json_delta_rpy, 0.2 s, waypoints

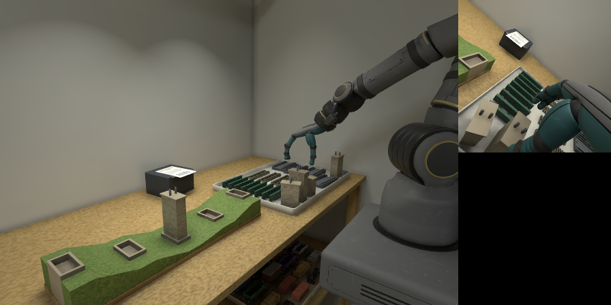R 373 -116 976, 5 14 -99, 100 0 5, 66, tips 12 0 104, 17 79 106, 3 79 106. Base. Camera 6 622 1181, 64 -74 -23, -76 -65 -1

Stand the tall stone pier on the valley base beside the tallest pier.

{"arm": {"position": {"x": 0.9, "y": 0.2, "z": -17.6}, "grip": 0.83, "thumb": {"thumb_x": 0.2, "thumb_y": -0.7, "thumb_z": -0.4}, "index": {"index_x": 0.0, "index_y": -0.1, "index_z": 0.0}, "middle": {"middle_x": 0.1, "middle_y": 0.8, "middle_z": 0.0}}, "base": {"forward": -0.2, "left": 0.1, "turn_left": 0.0}}
